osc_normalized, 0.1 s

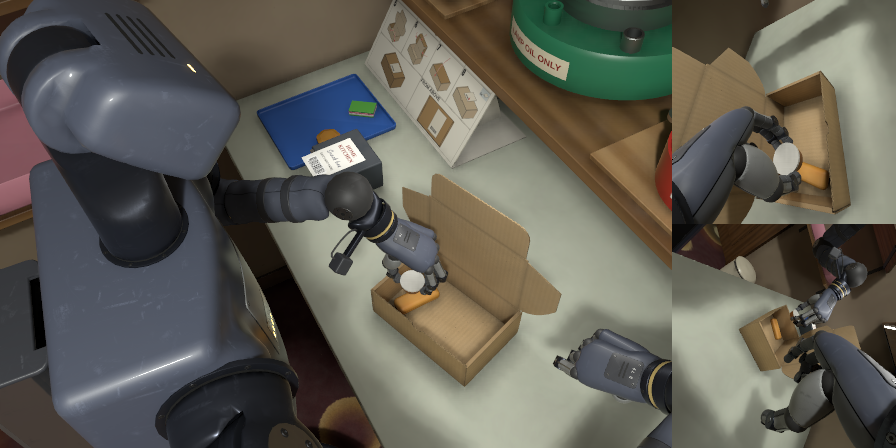R 523 -129 177, 24 36 -90, -66 74 12, 47, tips 15 5 124, 15 89 125, 6 44 74, -10 41 66, -22 39 60. L 379 154 118, 3 12 -99, -76 65 5, 34, tips 15 -22 124, 24 -70 125, 6 -71 125, -10 -41 59, -22 -41 54. Base. Camera 124 -419 1064, 15 61 -78, 93 -35 -10

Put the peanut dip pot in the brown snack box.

[0.000, 0.000, 0.000, 0.000, 0.000, 0.000, 0.04, 0.000, 0.000, 0.000, 0.000, 0.000, 0.000, 0.000, 0.000, 0.000, 0.000, 0.000, 0.000, 0.000, 0.000, 0.000, 0.038, -0.108, -0.010, 0.002, 0.006, -0.109, 0.60, 0.000, 0.000, 0.000, 0.000, 0.000, 0.000, 0.000, 0.000, 0.000, 0.000, 0.000, 0.000, 0.000, 0.000, 0.000, 0.000, 0.000, 0.000]
